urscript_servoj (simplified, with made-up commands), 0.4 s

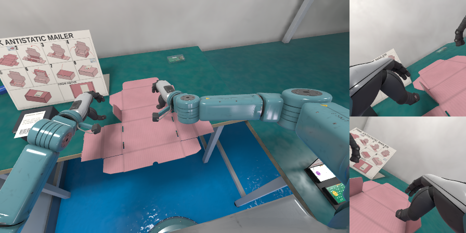R joints 69 33 -87 106 -3 -60 98, 585 -57 116, 46 28 -85, 88 0 47, 53, tips 16 13 124, 21 80 126, 4 80 125. L joints 26 27 -26 110 9 -50 40, 584 158 116, 45 -28 -85, -88 0 -47, 52, tips 15 -13 124, 21 -80 126, 4 -81 125. Torso joints 299. Base. Head -14 52. Camera 144 -18 547, 60 -15 -78, -25 -97 0
right: servoj([1.1969, 0.5803, -1.5152, 1.8457, -0.0603, -1.0391, 1.7147])
right: rq_move(116)
right: set_thumb([0.016, 0.013, 0.124])
right: set_index([0.021, 0.080, 0.126])
right: set_middle([0.004, 0.080, 0.125])
left: servoj([0.4503, 0.4634, -0.4522, 1.9275, 0.1650, -0.8755, 0.7051])
left: rq_move(116)
left: set_thumb([0.015, -0.013, 0.124])
left: set_index([0.021, -0.080, 0.126])
left: set_middle([0.004, -0.081, 0.125])
set_torso([0.299])
set_base([0.000, 0.000, 0.0000])
set_head([-0.2510, 0.9013])

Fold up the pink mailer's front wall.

right: servoj([1.2297, 0.6184, -1.5505, 1.8459, -0.0061, -0.9143, 1.6281])
right: rq_move(103)
right: set_thumb([0.016, 0.011, 0.124])
right: set_index([0.021, 0.083, 0.126])
right: set_middle([0.004, 0.083, 0.125])
left: servoj([0.3772, 0.4527, -0.4618, 2.0107, 0.0705, -0.8894, 0.7093])
left: rq_move(120)
left: set_thumb([0.015, -0.014, 0.124])
left: set_index([0.021, -0.079, 0.126])
left: set_middle([0.003, -0.081, 0.125])
set_base([0.000, 0.000, -0.0002])
